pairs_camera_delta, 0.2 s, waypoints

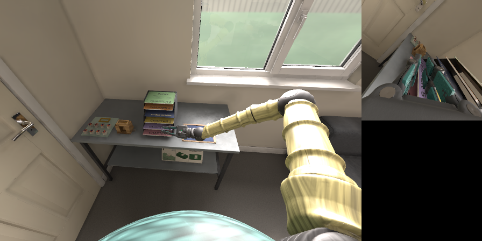R -101 63 935, -95 -9 29, 16 -97 21, 16. Base. Head -11 43. Camera 808, 0 -73 -68

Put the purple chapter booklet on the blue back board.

position x=-2 y=+3 z=+3 rotation rx=-6.0 ry=-1.9 rz=+7.2 | base forward=+0 left=+0 turn_left=+0.0
